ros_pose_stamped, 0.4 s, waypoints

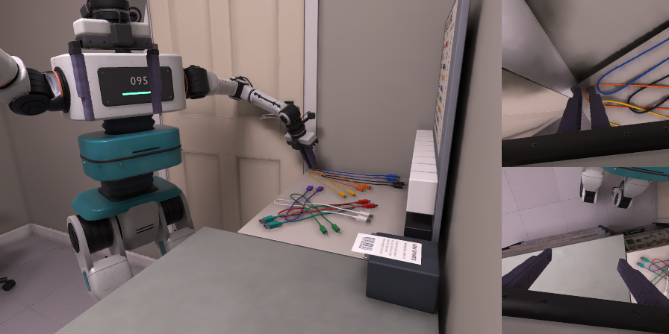R 351 -128 1133, 0 0 -100, 0 100 0, 128. L 229 662 823, 4 50 -87, 100 -8 0, 14. Base. Camera 1013 -391 1193, -71 64 -27, 68 73 -4
right_pose: {position: {x: 0.3505, y: -0.1282, z: 1.1332}, orientation: {x: 0.001, y: 1.000, z: 0.001, w: 0.000}}
right_gripper: {position: 0.1280}
left_pose: {position: {x: 0.2292, y: 0.6622, z: 0.8229}, orientation: {x: -0.711, y: -0.654, z: -0.190, w: 0.176}}
left_gripper: {position: 0.0138}
base: {forward: 0.0000, left: 0.0000, turn_left: 0.000}

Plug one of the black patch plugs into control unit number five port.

right_pose: {position: {x: 0.3506, y: -0.1279, z: 1.1337}, orientation: {x: 0.000, y: 1.000, z: 0.001, w: 0.000}}
left_pose: {position: {x: 0.2291, y: 0.6622, z: 0.8179}, orientation: {x: -0.713, y: -0.652, z: -0.192, w: 0.175}}
left_gripper: {position: 0.0000}
base: {forward: 0.0000, left: 0.0000, turn_left: -0.001}
